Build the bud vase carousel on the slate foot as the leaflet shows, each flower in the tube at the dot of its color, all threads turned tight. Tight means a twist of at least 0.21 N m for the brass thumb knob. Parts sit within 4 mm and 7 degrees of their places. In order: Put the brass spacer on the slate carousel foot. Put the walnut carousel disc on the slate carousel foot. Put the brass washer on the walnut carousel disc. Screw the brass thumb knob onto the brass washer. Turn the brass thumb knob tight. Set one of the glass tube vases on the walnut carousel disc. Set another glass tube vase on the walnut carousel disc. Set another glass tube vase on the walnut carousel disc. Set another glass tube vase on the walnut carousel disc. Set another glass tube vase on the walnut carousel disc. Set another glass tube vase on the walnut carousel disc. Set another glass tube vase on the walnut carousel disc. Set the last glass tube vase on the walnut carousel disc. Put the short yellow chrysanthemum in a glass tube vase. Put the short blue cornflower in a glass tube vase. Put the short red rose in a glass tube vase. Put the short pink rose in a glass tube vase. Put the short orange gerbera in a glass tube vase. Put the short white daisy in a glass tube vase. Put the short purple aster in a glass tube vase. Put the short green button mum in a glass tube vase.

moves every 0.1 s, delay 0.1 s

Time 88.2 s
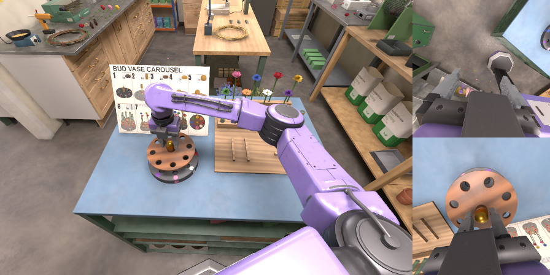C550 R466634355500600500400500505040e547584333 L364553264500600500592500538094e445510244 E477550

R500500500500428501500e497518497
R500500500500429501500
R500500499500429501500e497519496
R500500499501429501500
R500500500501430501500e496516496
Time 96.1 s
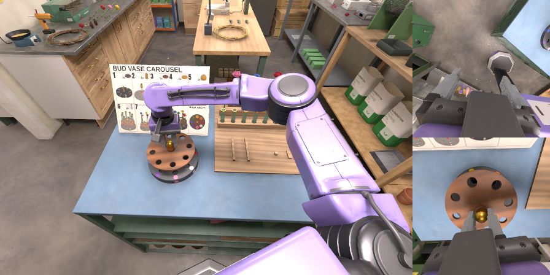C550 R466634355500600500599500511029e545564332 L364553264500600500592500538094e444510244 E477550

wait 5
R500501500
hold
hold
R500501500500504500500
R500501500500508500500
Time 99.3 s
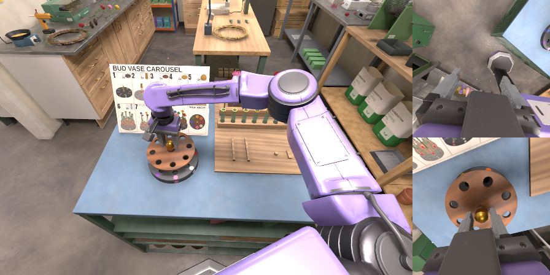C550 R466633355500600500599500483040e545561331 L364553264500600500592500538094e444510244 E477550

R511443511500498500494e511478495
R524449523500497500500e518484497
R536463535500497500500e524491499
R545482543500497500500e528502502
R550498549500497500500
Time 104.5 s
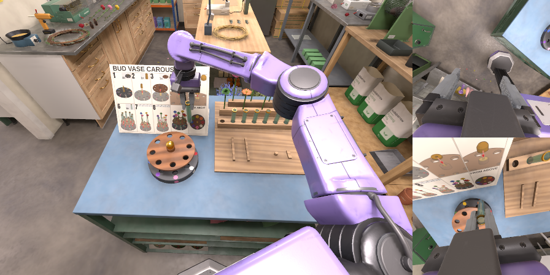C550 R480613382500600500600500496019e548559332 L364553264500600500592500538094e444510244 E477550

R447509468
R461512477
R477511486
R489507493
hold
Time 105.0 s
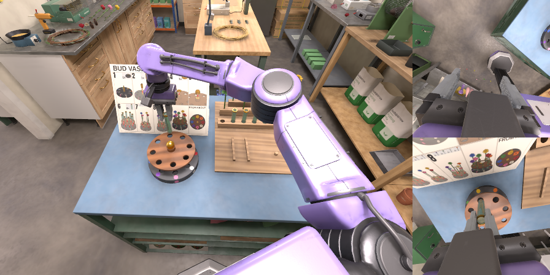C550 R463617372500600500600500496019e535560329 L364553264500600500592500538094e445510244 E477550

R499501499
hold
hold
hold
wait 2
R500506500
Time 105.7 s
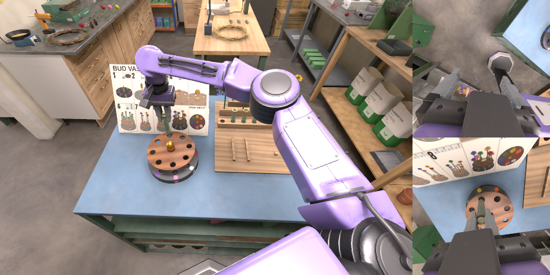C550 R462617372500600500600500496019e534560329 L364553264500600500592500538094e445510244 E477550

R500513500499499500500
R500519500
R500522500
R500529500e501515503
R500536500e501518503
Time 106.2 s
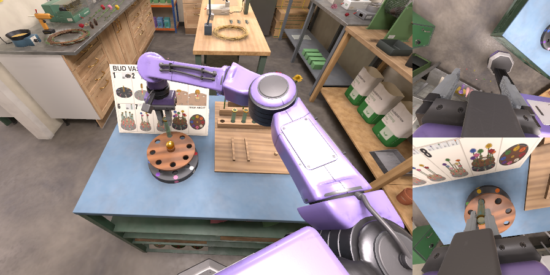C550 R462623372500600499600500497019e534562329 L364553264500600500592500538094e445510244 E477550

R500535500e500518503
R500530500e500515502
R500524500
R500520500
R500514500501500500500
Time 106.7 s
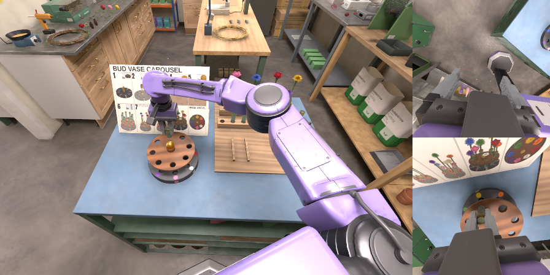C550 R462635372500600499600500497019e534568330 L364553264500600500592500538094e444510244 E477550

hold
hold
hold
hold
R500500500500500500515
hold
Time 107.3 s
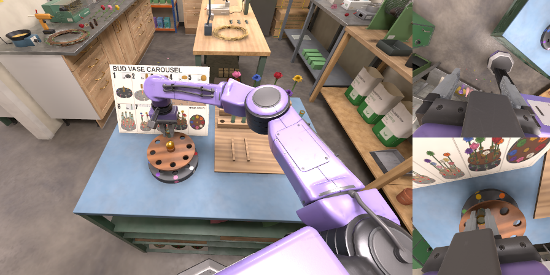C550 R462638372500600500600500497019e534570331 L364553264500600500592500538094e445510244 E477550

hold
R500500500
R500491500
R500477500
R502459501
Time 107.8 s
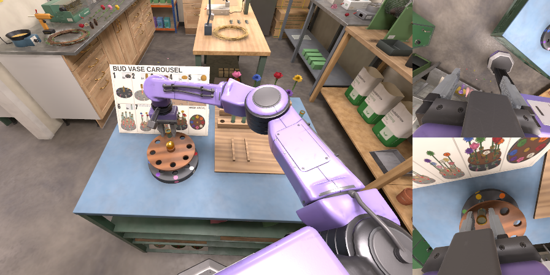C550 R462638371500600499600500497034e534569331 L364553264500600500592500538094e445510244 E477550

R504445502e504477498
R512439505
R523440511
R537453517
R550471524e536489504
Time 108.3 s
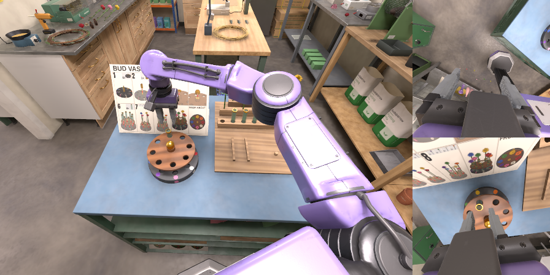C550 R465618373500600500600500497034e537560330 L364553264500600500592500538094e445510244 E477550

R559489527e542498506
R563503529e544505506
R564512530e543509504
R564516530e540511503
R563518529e538512501
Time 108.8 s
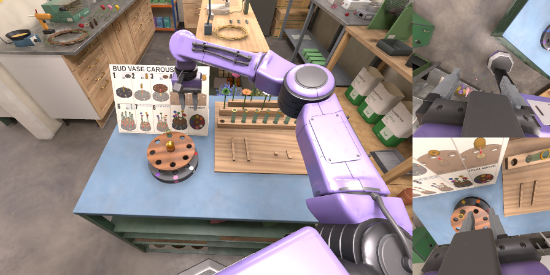C550 R486612383499600500600501497034e552559332 L364553264500600500592500538094e444510244 E477550

R563518529e534512500
R564518529e531512499
R564518530e527512498
R563519530e524513497
R561521529e520516498
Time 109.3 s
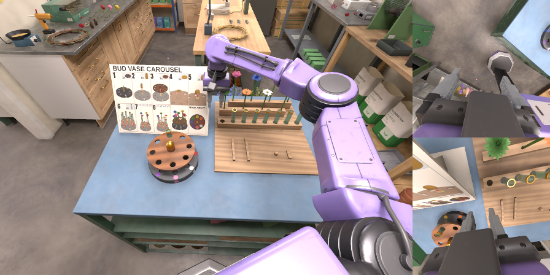C550 R511619395499600499600500497034e566563332 L364553264500600500592500538094e444510244 E477550

R552524524
R538525517
R524521511
R512514505
hold
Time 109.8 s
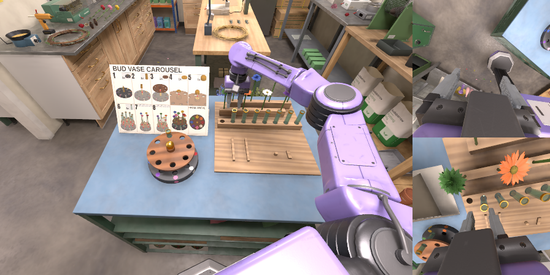C550 R530629404499600499600501497034e571569331 L364553264500600500592500538094e444510244 E477550

hold
hold
R500500500
hold
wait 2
R500509500501500500500
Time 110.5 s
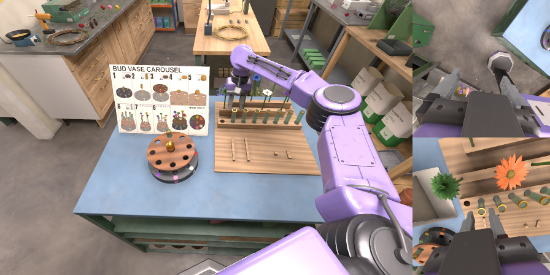C550 R531630404500600499600500497034e572570331 L364553264500600500592500538094e444510244 E477550

R500519499
R500526499
R501526500
R501518500
R500510500
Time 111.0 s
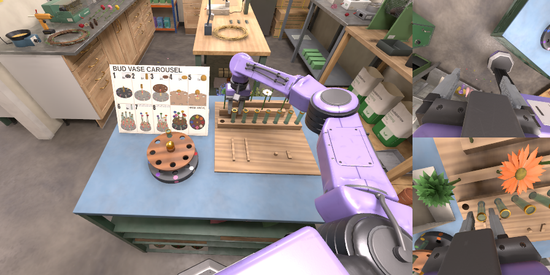C550 R531638404500600500600500497034e572572332 L364553264500600500592500538094e444510244 E477550

hold
R500501500500500500480
hold
R500500500
hold
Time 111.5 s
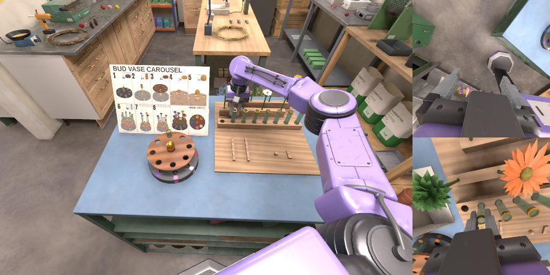C550 R531639404500600500600500497019e572573332 L364553264500600500592500538094e445510244 E477550

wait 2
R500484500
R499466499
R496447498e501480498
R492437495e499478498
R480437489
